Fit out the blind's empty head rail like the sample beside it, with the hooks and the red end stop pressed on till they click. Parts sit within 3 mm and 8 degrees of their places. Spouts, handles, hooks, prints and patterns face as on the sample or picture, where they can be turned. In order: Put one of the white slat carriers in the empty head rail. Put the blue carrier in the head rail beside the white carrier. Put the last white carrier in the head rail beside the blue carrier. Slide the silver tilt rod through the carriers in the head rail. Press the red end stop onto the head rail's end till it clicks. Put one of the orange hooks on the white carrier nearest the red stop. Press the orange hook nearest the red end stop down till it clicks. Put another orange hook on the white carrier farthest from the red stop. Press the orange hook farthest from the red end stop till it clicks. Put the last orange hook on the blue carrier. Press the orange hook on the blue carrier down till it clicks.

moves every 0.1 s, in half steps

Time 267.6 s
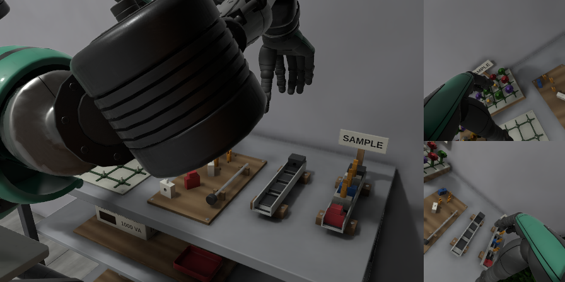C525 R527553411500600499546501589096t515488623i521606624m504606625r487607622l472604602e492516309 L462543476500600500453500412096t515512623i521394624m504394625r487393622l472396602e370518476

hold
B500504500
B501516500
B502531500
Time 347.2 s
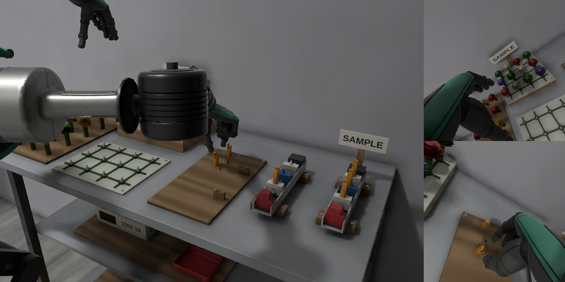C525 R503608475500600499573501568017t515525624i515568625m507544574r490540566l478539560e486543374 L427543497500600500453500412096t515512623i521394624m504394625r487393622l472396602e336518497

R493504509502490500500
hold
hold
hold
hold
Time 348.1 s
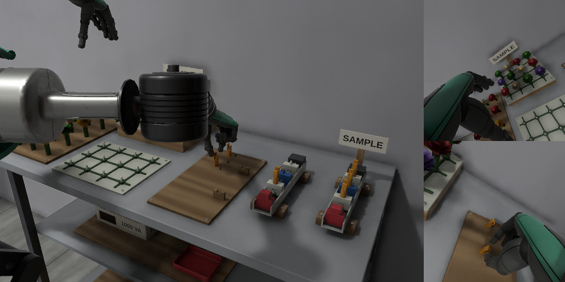C525 R502613476499600500571501570010t515529624i516563626m507544574r490540566l478539560e486544375 L427543497500600500453500412096t515512623i521394624m504394625r487393622l472396602e336518497

R500532500i500494500
R500520500t500503500i500494500
Rt500503500i501494500
R500500500t500504500i501494500
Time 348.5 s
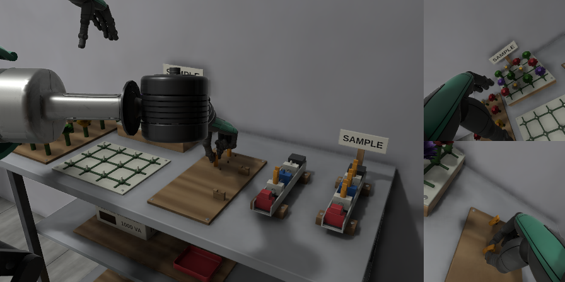C525 R503616476499600500571501570003t515532624i516556626m507544574r490540566l478539560e486545376 L427543497500600500453500412096t515512623i521394624m504394625r487393622l472396602e336518497

R500496500t500504500i501494499
Rt500501500i500497499
Rt501506498i501493497m500500499r500500499l501500499
R500498498t501512496i502488495m500500497r500500497l501500497
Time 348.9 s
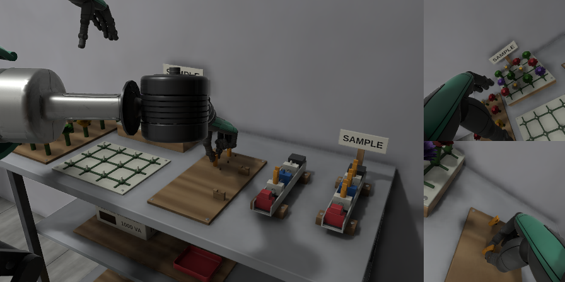C525 R503616476499600500571501570001t515533624i516554625m507544574r490540566l479539559e486545376 L427543497500600500453500412096t515512623i521394624m504394625r487393622l472396602e336518497

R502490498500502500500t502515495i503486494
R506478497500506500500m500500497r500500497l501500497
R519468493500516500500i502486495m500500497r500500497l501500497
R536464484500530500500m500500497r500500497
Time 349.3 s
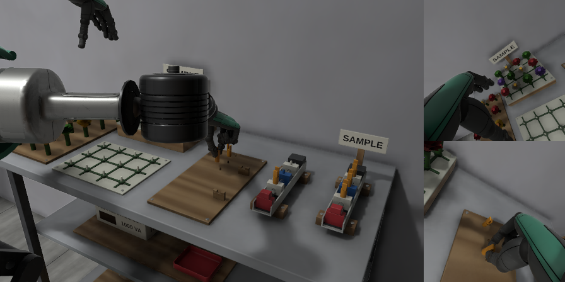C525 R505612475499600500576501565000t515534624i517553626m507544570r490540562l479539555e486544375 L427543497500600500453500412096t515512623i521394624m504394625r487393622l472396602e336518497

R559464474498548500500m500500497r500500497l500500498
R574468466498562500500m500500497r500500497l500500498e500486512
R583468462500570500500
R587468462500572498500m500500497r500501498l500501498
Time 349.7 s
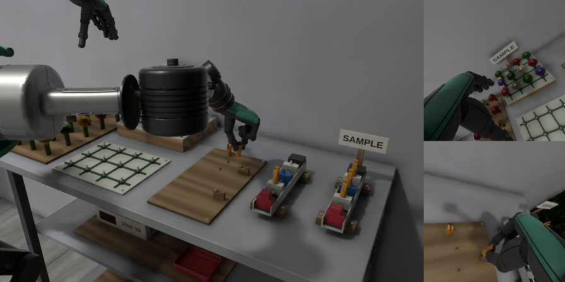C525 R520605468498600500596501526000t515534624i516553626m507544566r491540559l479539553e486542376 L427543497500600500453500412096t515512623i521394624m504394625r487393622l472396602e336518497

R589472459498574498500
R589470459498574498500m500500497r499501498
R587470460500572498500e499488547
R583470462500568498500m500501498r499501499l500501499
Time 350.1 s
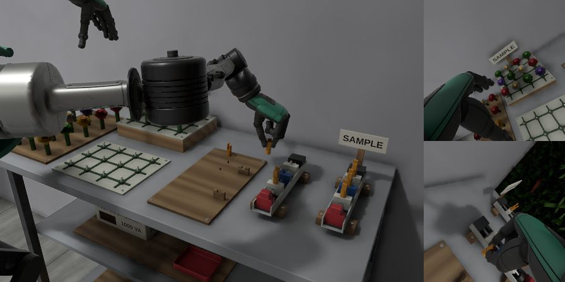C525 R538599460499600500597501476000t515534624i516553626m507544563r490541557l479540552e486541384 L427543497500600500453500412096t515512623i521394624m504394625r487393622l472396602e336518497

R572476468498560498500
R557486475498548498500
R534504484500528498500r500502499l500501500
R515516492500514498500
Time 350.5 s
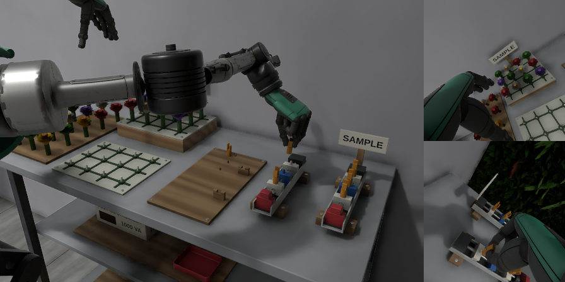C525 R547598455499600500586501449000t515534624i516553626m507545562r490542556l478541551e485540393 L427543497500600500453500412096t515512623i521394624m504394625r487393622l472396602e336518497

R504514497
hold
hold
hold
R500506498497512492500
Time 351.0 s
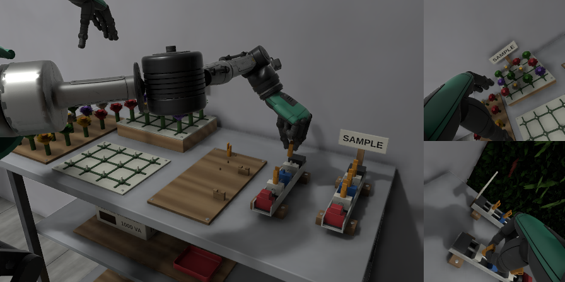C525 R548599455499600500586500448000t515534624i516553626m507545562r490543556l478542551e485541394 L427543497500600500453500412096t515512623i521394624m504394625r487393622l472396602e336518497

R500510498494524485500
R500510500494520487500
R500508502497510494500
R500510500
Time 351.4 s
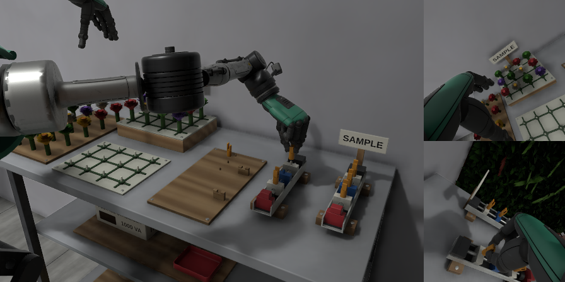C525 R548601455506600496579492439000t515534624i516553626m507545562r490543556l478542551e484542398 L427543497500600500453500412096t515512623i521394624m504394625r487393622l472396602e336518497

R498514498
R500516498
R500514500
R500508500
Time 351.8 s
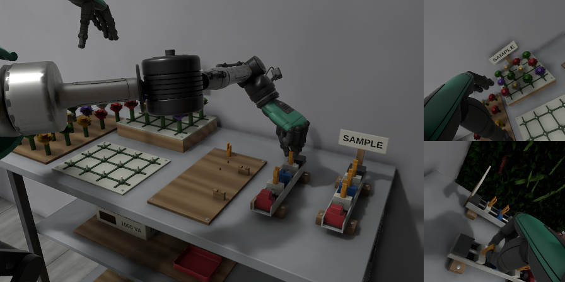C525 R548604455506600496578492438000t515534624i516553626m507545562r490543556l478542551e484544399 L427543497500600500453500412096t515512623i521394624m504394625r487393622l472396602e336518497

hold
hold
R500502500t501507498i501493497
Rt499500500i500499500
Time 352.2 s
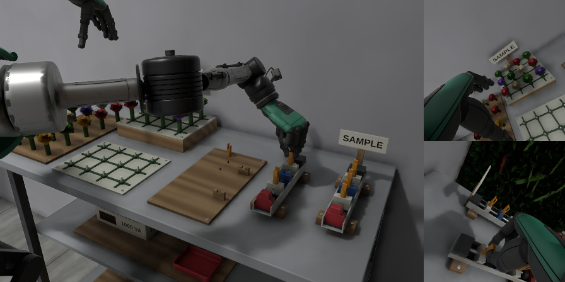C525 R548604455506600496578492438000t515534624i516553626m507545562r490543556l478542551e484544399 L427543497500600500453500412096t515512623i521394624m504394625r487393622l472396602e336518497

Rt500499500i500501500
R500498500t500498500i500501500
R500490500t501498500i500502500
R500480500t501497500i500503500
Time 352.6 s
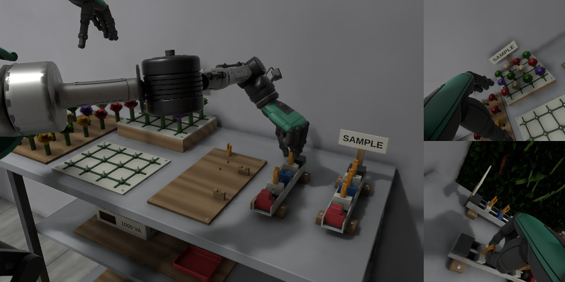C525 R548604455506600496578493438004t515531624i516555626m507545562r490543556l478542551e484544399 L427543497500600500453500412096t515512623i521394624m504394625r487393622l472396602e336518497

R498466500t501492500i499512499m500499504r500498503l501498502
R494458503500500502500t500491500i499513499r500497504l500499503e500478498
R488468512503500506500t500494500m500499508r500498506l501498506
R481484519506500509500t500499500m500500505l500500504
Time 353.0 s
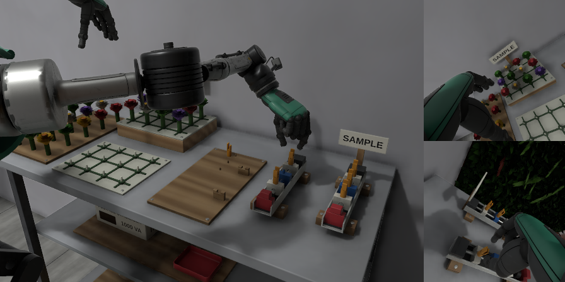C525 R547597456505600497579494438017t515523624i515568625m507544567r490540560l478540554e484540399 L427543497500600500453500412096t515512623i521394624m504394625r487393622l472396602e336519497

R481496519506500509500m500500504l500500502
R484500515505500507500m500500502r500500502l500500502
R491502508503500506500m499500502r500500502
Rm499500502r500500502
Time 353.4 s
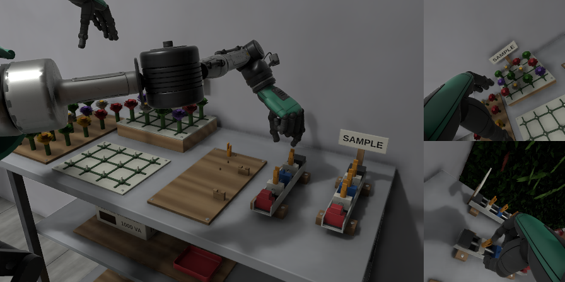C525 R544597459499600500579501438017t515524624i515569625m507544571r490540564l478540558e483540400 L427543497500600500453500412096t515512623i521394624m504394625r487393622l472396602e336518497

Rm500500502r500500502l501500501
Rm500500502r500500502
Rl501500501
R500500500l500499501
R500506500
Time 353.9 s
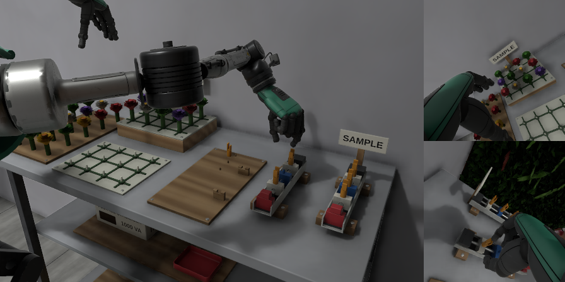C525 R544597459499600500579501438017t515524624i515569625m506544574r490540566l479539559e483540400 L427543497500600500453500412096t515512623i521394624m504394625r487393622l472396602e336518497

R500512498
R499516496
R499516494
R497524494
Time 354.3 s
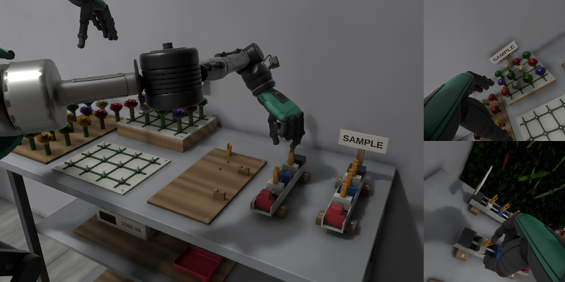C525 R543599459500600500579500438016t515524624i516568624m506544574r490540566l478539560e483541399 L427543497500600500453500412096t515512623i521394624m504394625r487393622l472396602e336518497

R497530492i499501501
R499536492
R499536494
hold
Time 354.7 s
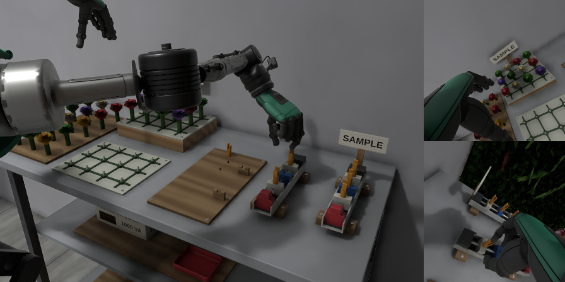C525 R543599458502600500579499438016t515524624i516567624m506544574r490540566l478539560e484542399 L426543497500600500453500412096t515512623i521394624m504394625r487393622l472396602e336518497

R499538496499500506500i498503502
Ri498504502
hold
R497536494i498505502
R498526498i498505502
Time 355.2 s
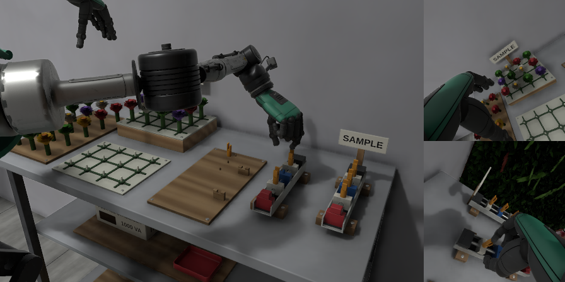C525 R543599458503600500579498439016t515524624i516567624m506544574r490540566l478539560e484542398 L426543497500600500453500412096t515512623i521394624m504394625r487393622l472396602e336519497

R500516500i498505502
R503504504i498505502
R503494504
R500484502501498504500
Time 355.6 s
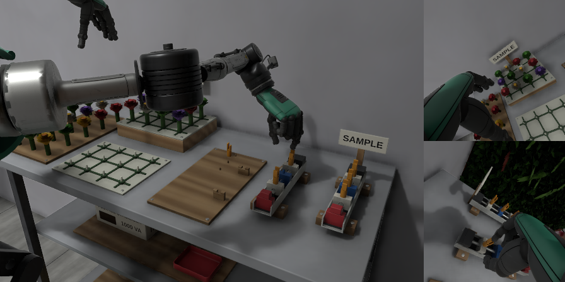C525 R543598459500600500579500439018t515524624i514571627m506544574r490540566l478539560e483541399 L427543497500600500453500412096t515512623i521394624m504394625r487393622l472396602e336519497

R496478503500494502500
R484478513500478502500i501497499
R474488524500460500500e506486473
R461502537500444500500i501497498
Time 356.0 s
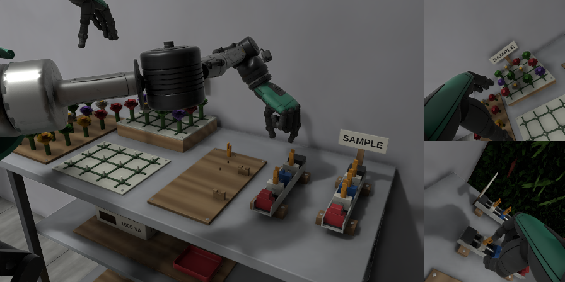C525 R541595462500600500587500451018t515524624i515570626m506544574r490540566l478539560e484539396 L427543497500600500453500412096t515512623i521394624m504394625r487393622l472396602e336518497

R456516543500434502500i500498499
R453524546500428502500
R453524546500426500500
R451522546502426500500
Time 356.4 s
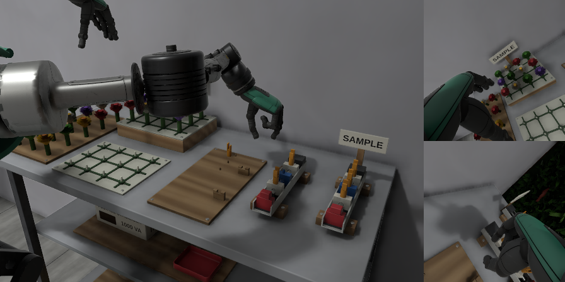C525 R532599471500600499600500497017t515524624i515569625m506544574r490540566l478539560e485540389 L427543497500600500453500412096t515512623i521394624m504394625r487393622l472396602e336518497

R451522546502426502500e504506475
R451522546500426502500e501500482
R453522546500426500500
R453520548502426500500
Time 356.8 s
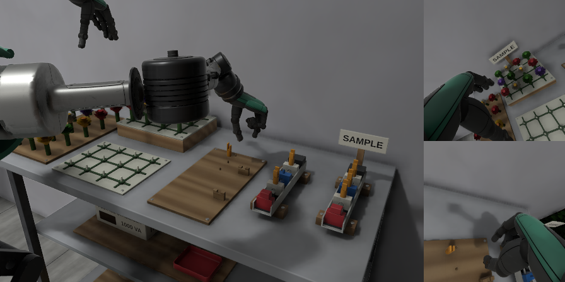C525 R522603480500600499588500547017t515524624i515569625m506544574r490540566l478539560e486541385 L428542497500600501453500412096t515512623i521394624m504394625r487393622l472396602e336518497

R452526544500428502500
R460520541502436502500
R467516534502446502500
R477512524502462500500
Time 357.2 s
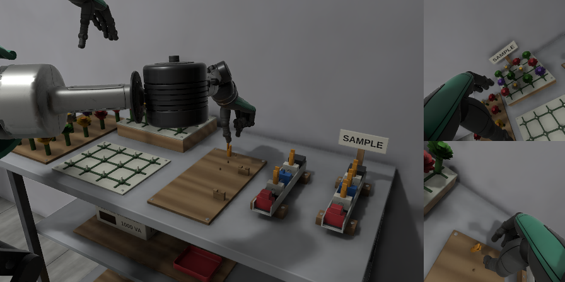C525 R514607489499600500558501581017t515524624i515569625m506544574r490540566l478539560e486543386 L427543497500600500453500412096t515512623i521394624m504394625r487393622l472396602e336518497

R486506514500476500500
R493502507
hold
hold
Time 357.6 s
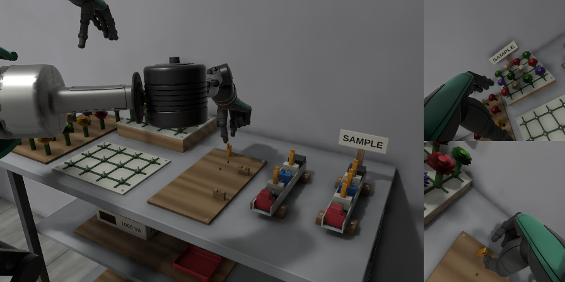C525 R512608491499600500549501587017t515524624i515569625m506544574r490540566l478539560e486544387 L427543497500600500453500412096t515512623i521394624m504394625r487393622l472396602e336518497

hold
hold
R500500498
hold
R500502498
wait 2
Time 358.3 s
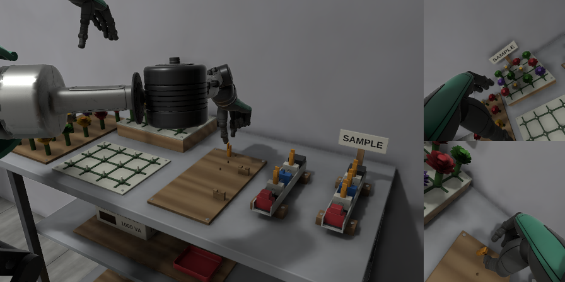C525 R512608490499600500549501587017t515524624i515569625m506544574r490540566l478539560e486544387 L427543497500600500453500412096t515512623i521394624m504394625r487393622l472396602e336518497

hold
R500508498t500502500i500498500
R498518498t500504500i500496500
R500530498500498500500i500496500
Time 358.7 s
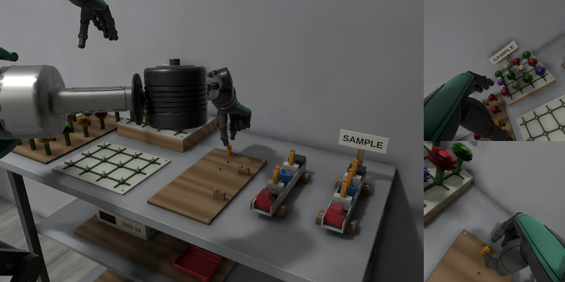C525 R512611490499600500549501587013t515527624i515566625m506544574r490540566l478539560e486545387 L427543497500600500453500412096t515512623i521394624m504394625r487393622l472396602e336518497

R500534500t500504500i500495500
R500530500t499504500i500495500e499500506
R498518500t500503500i501495500e501500504
Rt500503500i501495500e500500502
